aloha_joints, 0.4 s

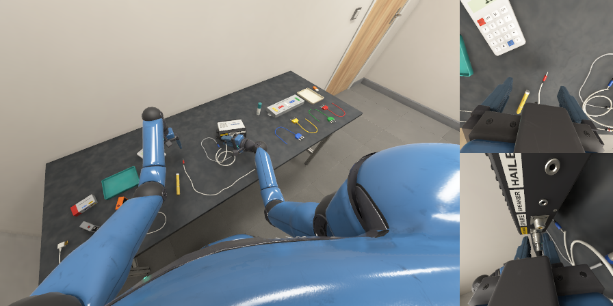R joints 12 11 83 64 -57 21, 656 -166 84, 72 62 -32, -27 -18 -95, 28. L joints -8 41 69 0 -110 16, 652 133 123, 0 0 -100, 14 -99 0, 94. Torso joints 656. Camera 99 -22 771, 55 -17 -82, -30 -95 0
[-0.143, 0.724, 1.198, -0.001, -1.925, 0.282, 1.00, 0.208, 0.192, 1.449, 1.121, -0.988, 0.362, 0.30, 0.656]

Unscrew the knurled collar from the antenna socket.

[-0.143, 0.724, 1.199, -0.001, -1.925, 0.282, 1.00, 0.213, 0.168, 1.262, 1.661, -0.859, 0.184, 0.00, 0.656]
